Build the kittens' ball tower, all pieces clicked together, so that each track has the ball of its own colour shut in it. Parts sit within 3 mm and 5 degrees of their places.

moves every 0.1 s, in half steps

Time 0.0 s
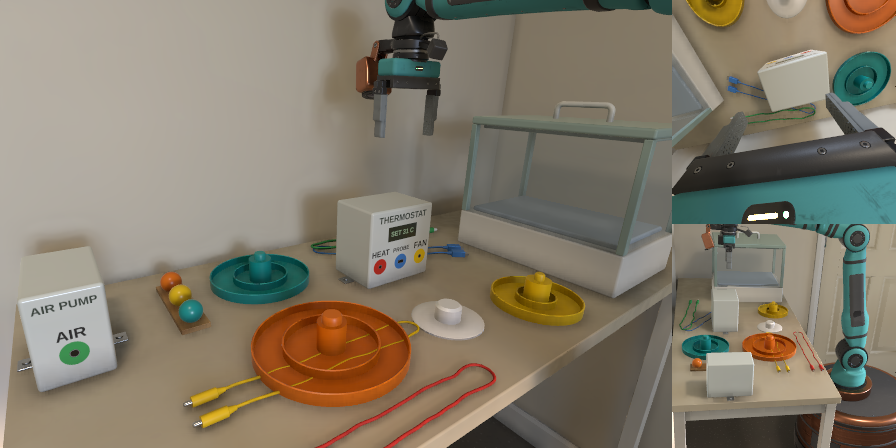C518 R536521444500600500416500445110

R501498498500500500460
R489502495502498501460
R470510490503496502460
R444524483507492504474
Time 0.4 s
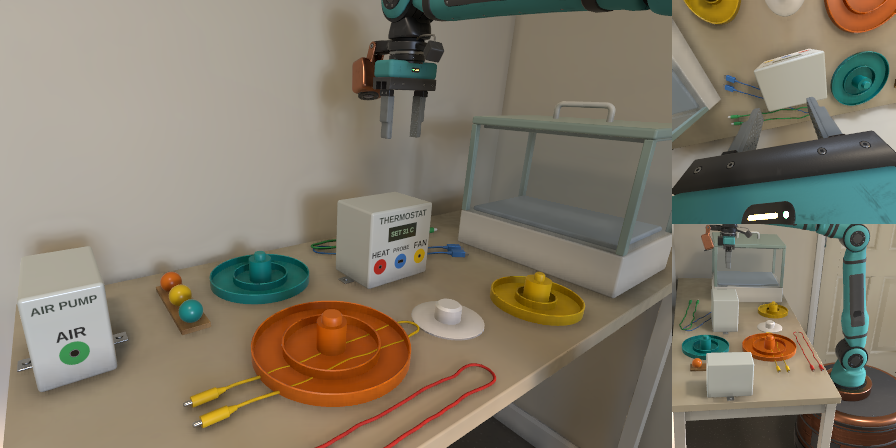C518 R533522444499600501417500444054

R420536476510488507500
R399544470512486508500
R387548465512484511500
R383552466512484511500
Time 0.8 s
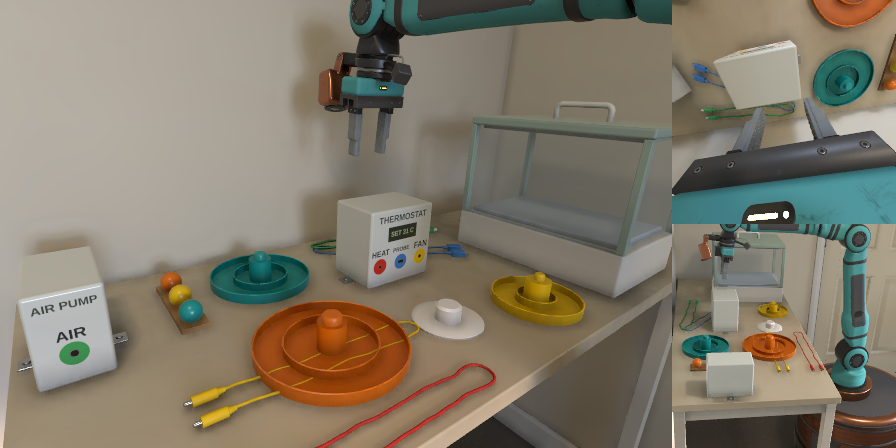C518 R515530439495600507422500437054

R381554466513482513500
R381554466514482512500
R380554466513482512500
R381554464511482514500
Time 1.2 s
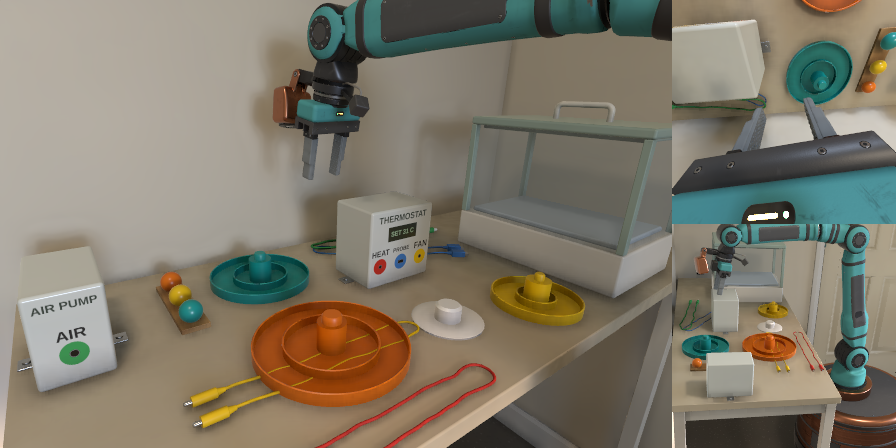C518 R494540433487598514429501429054

R381556465511482514500
R383556465511482515500
R382556466512484514500
R382556466511484514500
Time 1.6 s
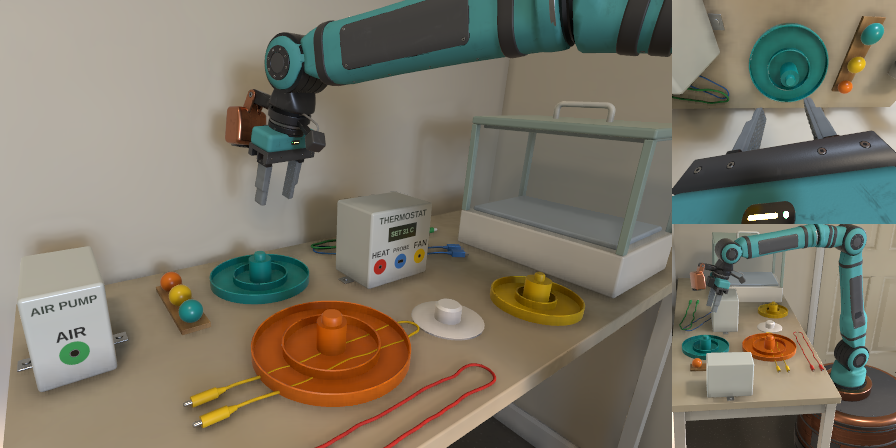C518 R474551427478596519437501423054

R381556466511484514500
R383556465509482516500
R383558467508482516500
R385556465509482515500
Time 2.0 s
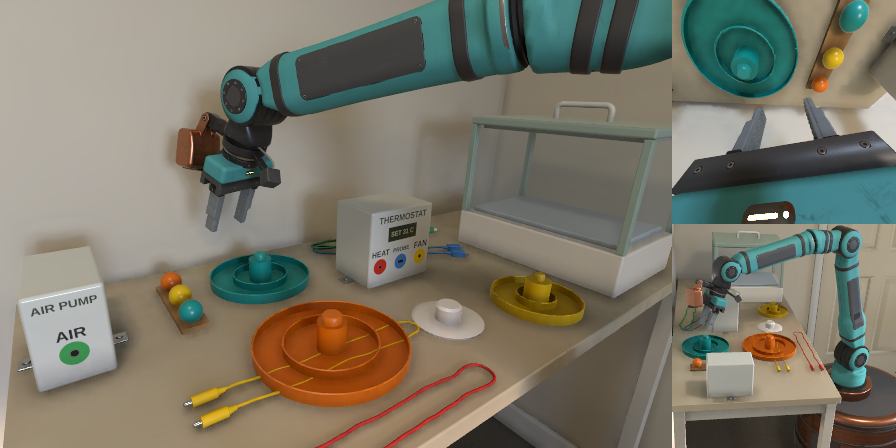C518 R453561421468592521445500416054

R385556467509484516500
R395552467507484514500
R412544474506488513500
R436532481504490509500
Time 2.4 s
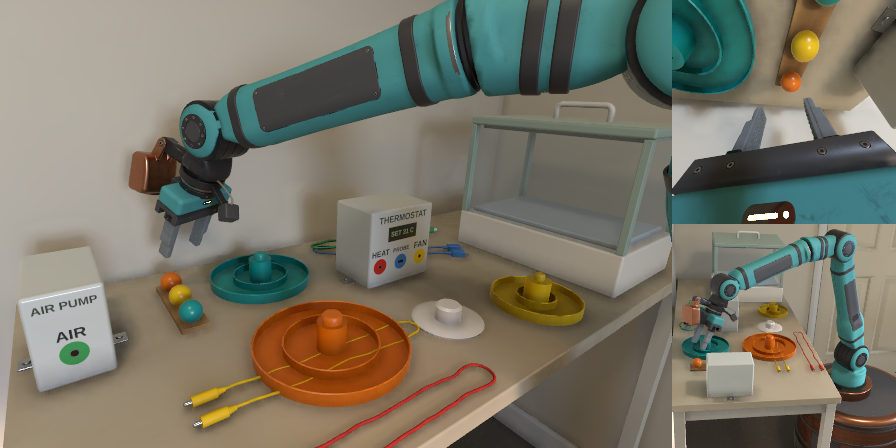C518 R435570416460589522453501412054

R460520487503494507500
R477508492
R492502497
hold
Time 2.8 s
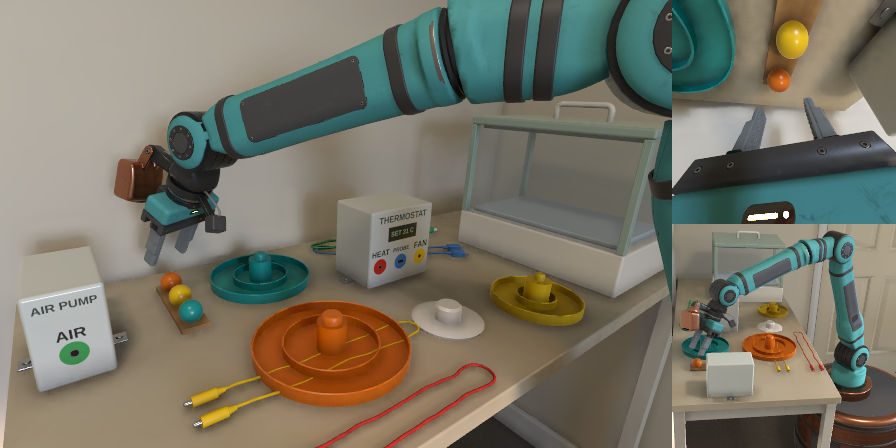C518 R430572415457588522454500411054

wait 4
R504494500
hold
hold
hold
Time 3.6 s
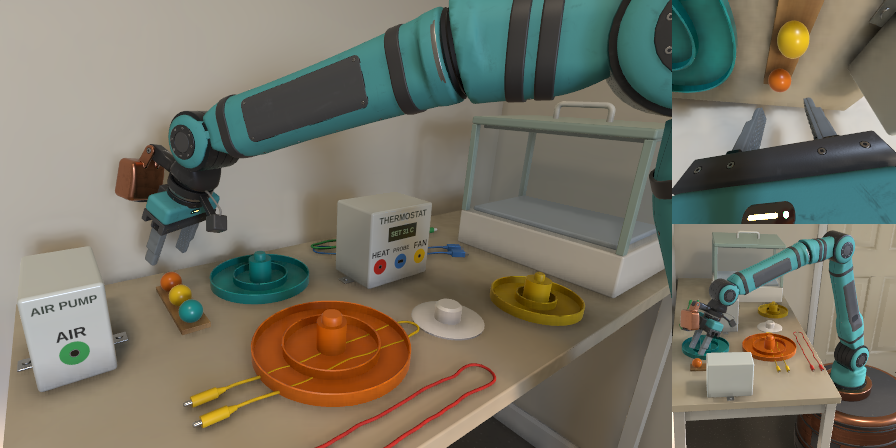C518 R431572415457588522454500411054

R502500499500500500495
R505514502
R508532503
R508552503
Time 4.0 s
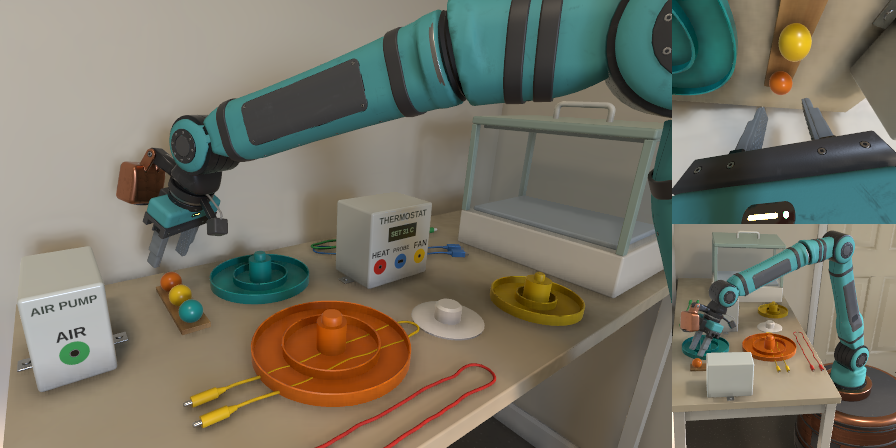C518 R431574415457588522454500411049

R505562502
R502556499
R502542499500500500495
R504522499
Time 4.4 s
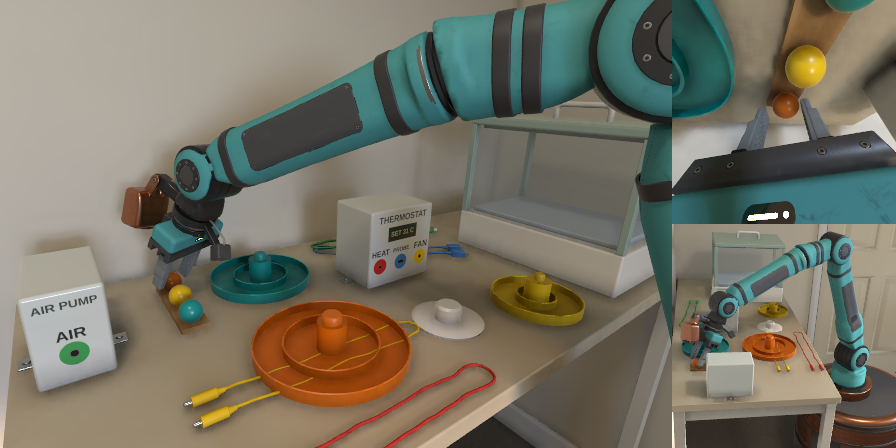C518 R431585416457588522454500411044

R504512499500500500495
hold
R502500499500500500495
hold
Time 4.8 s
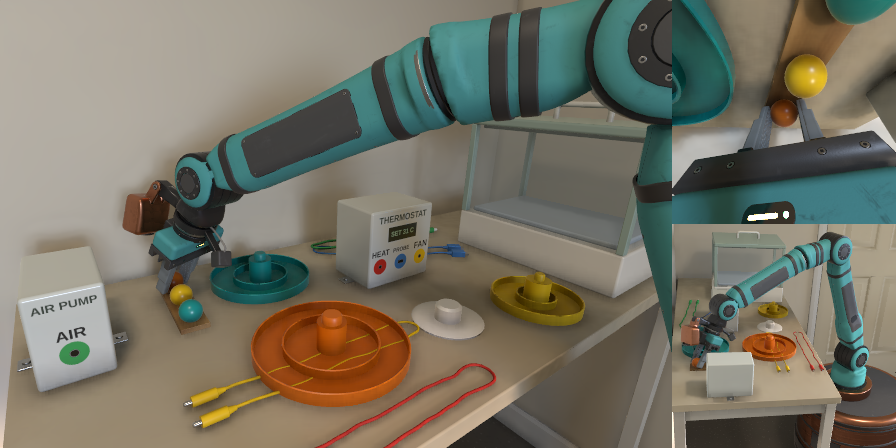C518 R431587415458588522454500411035

R502498499500500500495
hold
R502496499500500500495
hold
R503486501
R504466500500498500500
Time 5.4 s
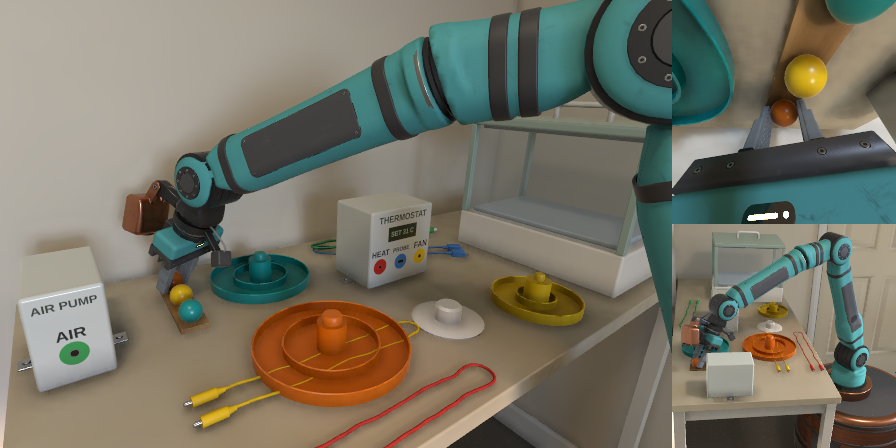C518 R431587415458588522454500411034

R513446499
R526430496497498497500
R553430486495504491500
R581436471492508486500
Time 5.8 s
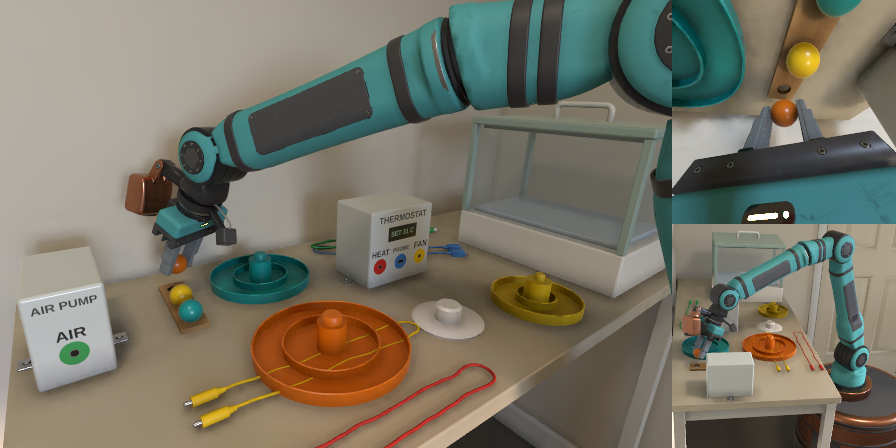C518 R435577415459589520455500411034

R606454452490512480500
R619472438488510477500
R621492427486506473500
R619508419485500472500
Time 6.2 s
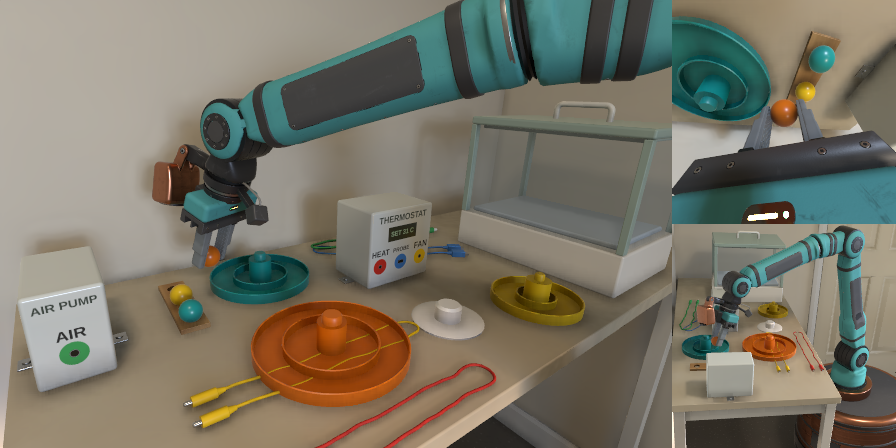C518 R454571406472594517450500414034

R618516418483496470500
R620518417482494469500
R611512426482494469500
R596506438483494471500
